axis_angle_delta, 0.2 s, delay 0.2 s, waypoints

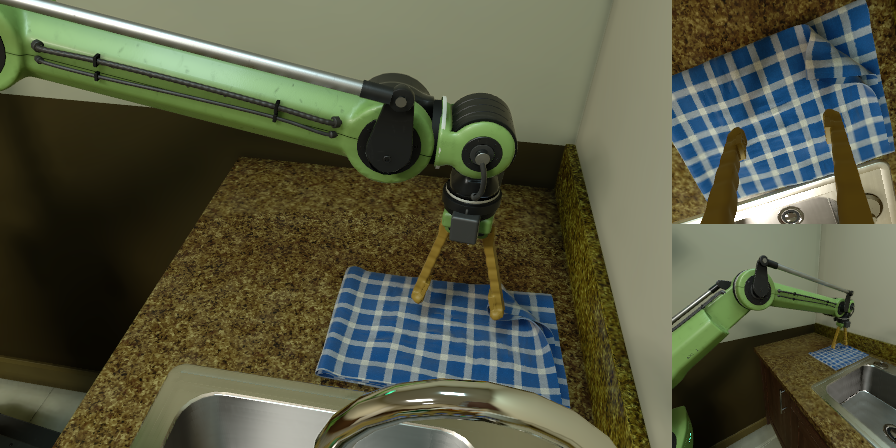R 1000 175 974, 2 1 -100, 100 -3 2, 90. Camera 1025 -463 1555, -24 77 -59, 95 30 0

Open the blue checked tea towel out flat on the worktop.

position: 3.2 3.2 1.0; rotation: 0.12 -0.09 -0.99 26.4; gripper: 8.4
